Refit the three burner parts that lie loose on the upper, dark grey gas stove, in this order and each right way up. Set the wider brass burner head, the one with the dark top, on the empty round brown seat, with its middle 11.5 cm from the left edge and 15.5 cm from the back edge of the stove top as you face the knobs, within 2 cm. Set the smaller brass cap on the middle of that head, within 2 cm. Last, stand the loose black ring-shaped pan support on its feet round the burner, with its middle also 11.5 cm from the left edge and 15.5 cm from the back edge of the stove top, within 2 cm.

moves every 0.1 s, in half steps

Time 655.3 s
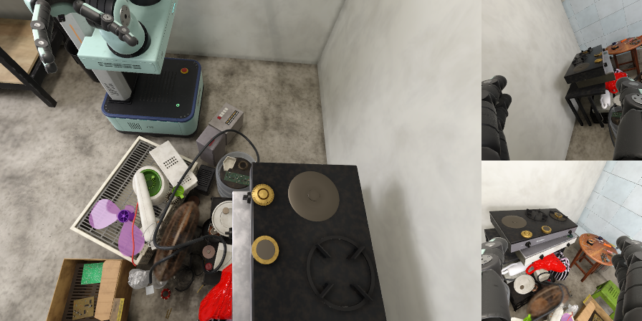C566 R422601362562529427432473432152t500408677i515590678m485590678e402554494 L518616513535507407413538470153t500592677i515409678m485409678e427554591

hold
R503500488499500502500t500504500i500497500m500497500
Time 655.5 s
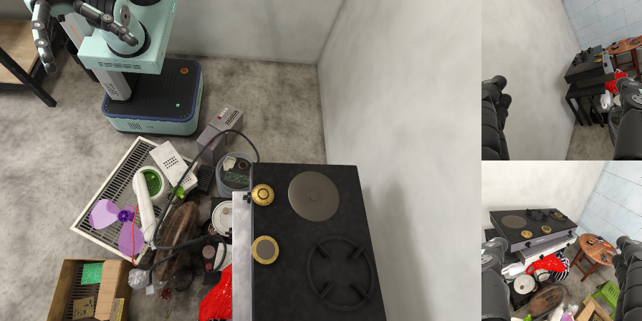C566 R422601361562529427432473432152t500408677i515590678m485590678e402554494 L517616513535507407413538470153t500592677i515409678m485409678e427554591

R506500469499500506500t500507500i500493500m500493500
R513500443500500512500t500510500i500490500m500490500
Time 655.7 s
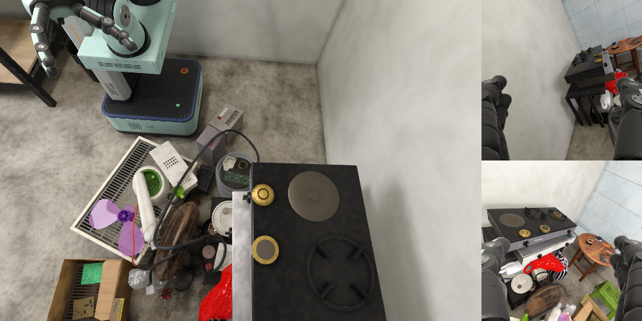C566 R423601359562530427433472432152t500412677i515587679m485587679e402553491 L517616513535507407413538470153t500592677i515409678m485409678e427554591

R517498420500500516500t500510500i500489500m500489500
R521500404497500517500t500509500i500490500m500490500e508474410
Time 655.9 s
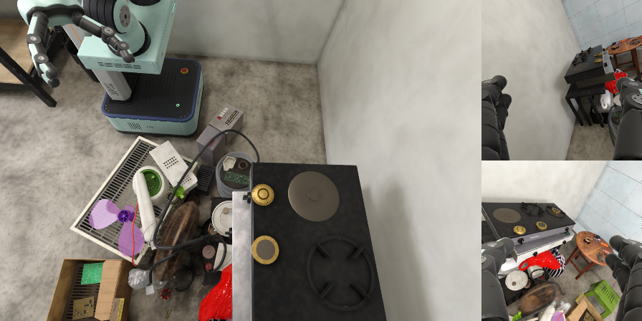C566 R425601350560534427435468431138t500418677i515580679m485580679e403550483 L518616513535507407413538470153t500592677i515409678m485409678e427554591

R527500398497500517500t500508500i500489500m500489500e509476406
R535502400498498515500t500506499i500490499m500490499e506482406
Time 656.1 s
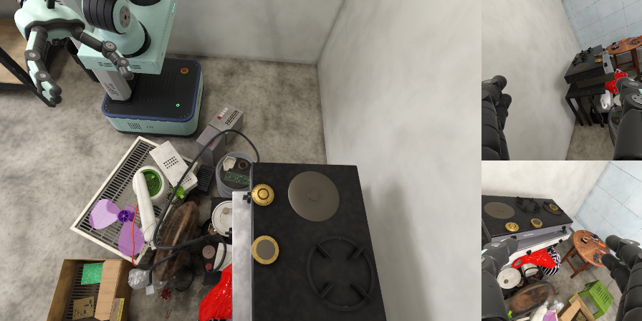C566 R428601337558538428438462431124t500425677i515572679m485572679e404548473 L518616513535507407413538470153t500592677i515409678m485409678e427554591

R542502404495498513500t500506499i500490499m500490499e503488411
R548504405494500510500t500506500i500490500m500490500e501492415
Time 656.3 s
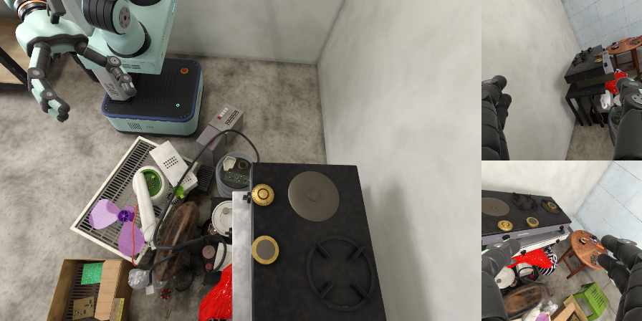C566 R432602329557539428440459431116t500427677i515567678m485567678e404546463 L517616513535507407413538470153t500592677i515409678m485409678e427554591

R553504408494500510500t500507500i500495500m500495500e497494417
R560506412495500509500t500508500i500494500m500494500e493498417
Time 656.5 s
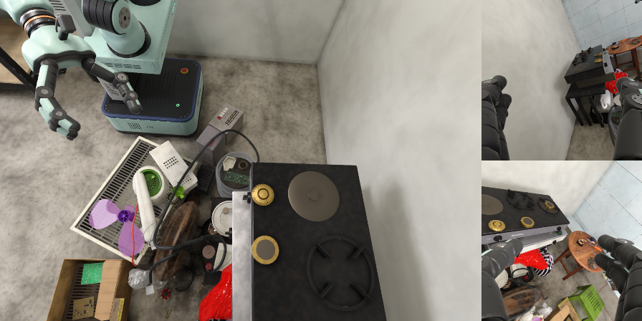C566 R439603317556540428443455431107t500432677i515562678m485562678e403545453 L518616513535507407413538470153t500592677i515409678m485409678e427554591

R565508415496500507500t500509500i500496500m500496500e490502418
R570510420495500504500t500500501e488506417
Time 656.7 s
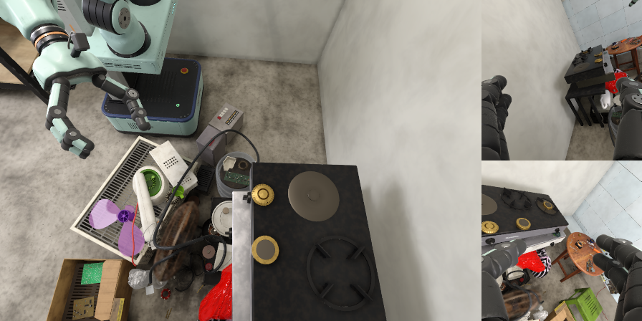C566 R446604308555541427444453431099t500438677i515559678m485559678e402546444 L518616513535507407413538470153t500592677i515409678m485409678e427554591

R572510424494500503500t500510501i500488500m500488500
R576512426t500499500i500499500m500499500
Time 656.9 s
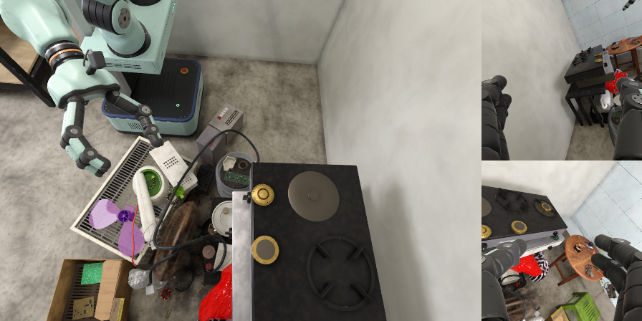C566 R452605302555541427445452432097t500437677i515557678m485557678e401547435 L518616513535507407413538470153t500592677i515409678m485409678e427554591

R580514431497500501500t500503499
R582516434t500500499
